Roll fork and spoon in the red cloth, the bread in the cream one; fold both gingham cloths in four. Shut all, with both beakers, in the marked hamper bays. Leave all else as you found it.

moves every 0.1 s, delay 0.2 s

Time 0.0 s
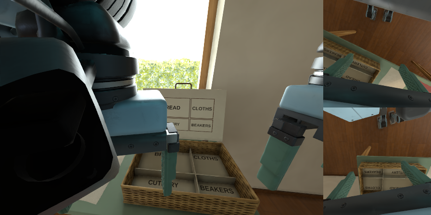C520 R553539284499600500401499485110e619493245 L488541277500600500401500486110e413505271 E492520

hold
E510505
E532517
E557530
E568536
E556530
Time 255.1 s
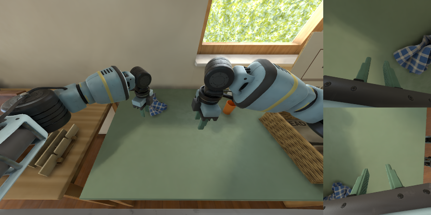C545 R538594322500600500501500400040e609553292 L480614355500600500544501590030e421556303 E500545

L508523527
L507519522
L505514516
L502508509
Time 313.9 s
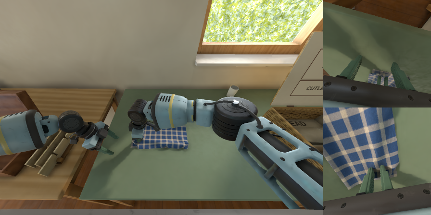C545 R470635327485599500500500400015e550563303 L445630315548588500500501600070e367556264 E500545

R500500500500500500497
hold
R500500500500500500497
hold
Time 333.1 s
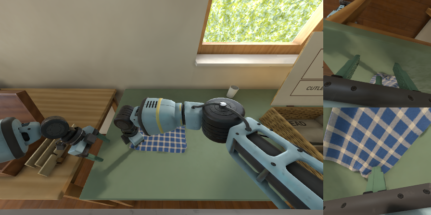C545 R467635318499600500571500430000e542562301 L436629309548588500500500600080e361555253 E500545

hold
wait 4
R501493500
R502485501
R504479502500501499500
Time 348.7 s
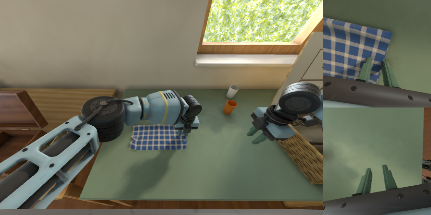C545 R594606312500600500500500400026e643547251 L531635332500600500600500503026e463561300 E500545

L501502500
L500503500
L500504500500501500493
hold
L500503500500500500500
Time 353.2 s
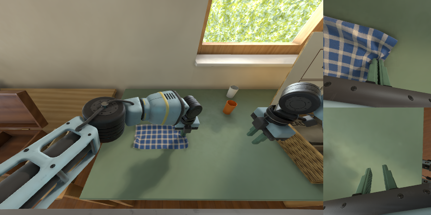C545 R594606312500600500500500400026e643547251 L531635333500600500600500503002e464561300 E500545

L499504500
hold
hold
L499503500
hold
hold
hold
hold
L499504500
hold
hold
L499503500
hold
hold
hold
L499504500
hold
hold
L499503500
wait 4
L499502500
L499500500
L498497500
L498494500
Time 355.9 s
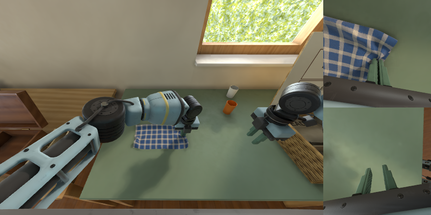C545 R594606312500600500500500400026e643547251 L531635333500600500600500503002e463561300 E500545

L498492500
L498492500500499500500
L498492500
L498492501
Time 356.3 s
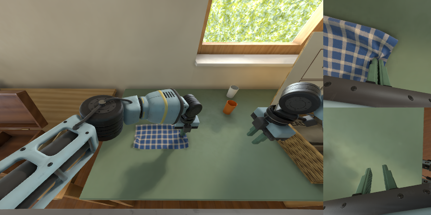C545 R594606312500600500500500400026e643547251 L530633332500600500600500503002e462560301 E500545

L498493501
L499495500
hold
L500500500
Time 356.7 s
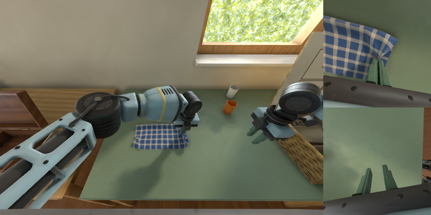C545 R594606312500600500500500400026e643547251 L530629333500600500600500504002e461558301 E500545

hold
hold
L500500501
L500500503
L500500505
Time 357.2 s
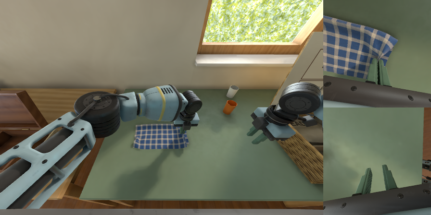C545 R594606312500600500500500400026e643547251 L529629333500600500600500503002e461558302 E500545

L500501506
L500500507
L501500507
L501501506
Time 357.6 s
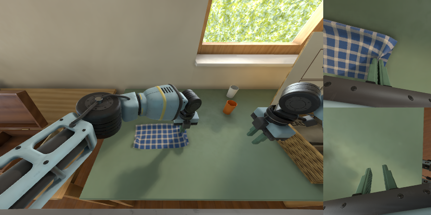C545 R594606312500600500500500400026e643547251 L529629335500600500600500503002e461558301 E500545

L501502504
L501504502
L502506501
L502507500
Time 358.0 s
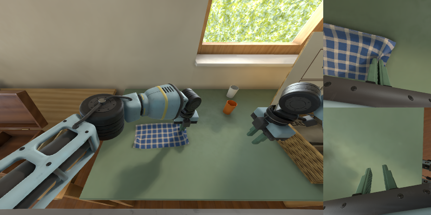C545 R594606312500600500500500400026e643547251 L530629337500600500600500503002e463559301 E500545

L502506500
L502506500
L502506500
L502506500
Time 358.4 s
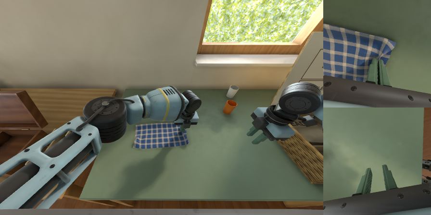C545 R594606312500600500500500400026e643547251 L531632337500600500600500504002e465560300 E500545

L501504500
hold
L500501500
hold
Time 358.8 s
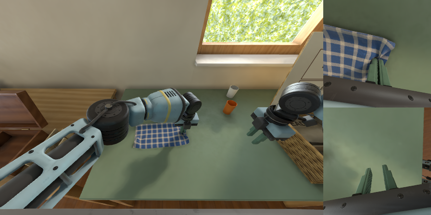C545 R594606312500600500500500400026e643547251 L531634337500600500600500504002e466562299 E500545

hold
L500500500499500500528
hold
hold
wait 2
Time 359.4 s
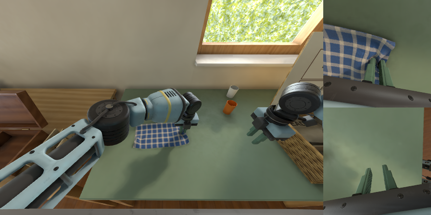C545 R594606312500600500500500400026e643547251 L531634337500600499600500503017e467562299 E500545

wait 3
L500497499
L499495498
L499492498
L499490497501501499500e493490504
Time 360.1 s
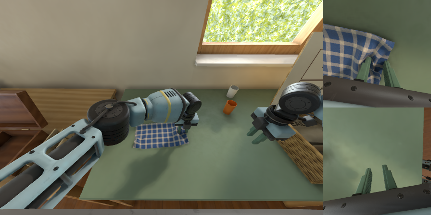C545 R594606312500600500500500400026e643547251 L531634337500600499600500504030e467562299 E500545

L499489496
L498490497
L499492497
L499493498
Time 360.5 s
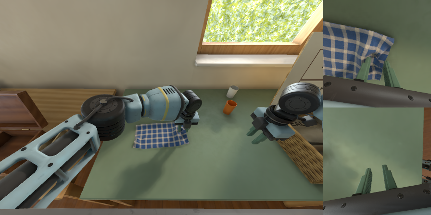C545 R594607312500600500500500400026e643547251 L531630336501600501600499503030e464559301 E500545

hold
L500499500
hold
hold
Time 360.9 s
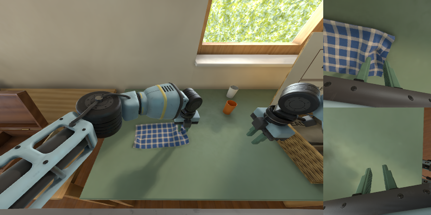C545 R594607312500600500500500400026e643547251 L530628335501600500600499503030e462557301 E500545

L500504499500499502500
L500508498500498504500
L500510497500497504500
L500508498500497503500
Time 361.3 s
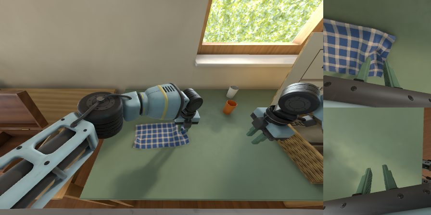C545 R594607312500600500500500400026e643547251 L530629335499600500600501504030e463557301 E500545

L500505499500498502500
hold
hold
hold
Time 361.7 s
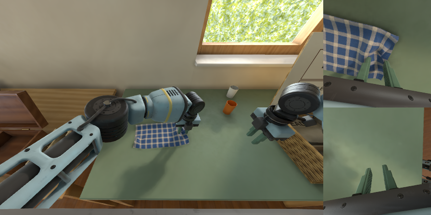C545 R594607312500600500500500400026e643547251 L530631334495600500600505507030e466559300 E500545

L500502500
L500504500
L500506500
L500507500
L500506500
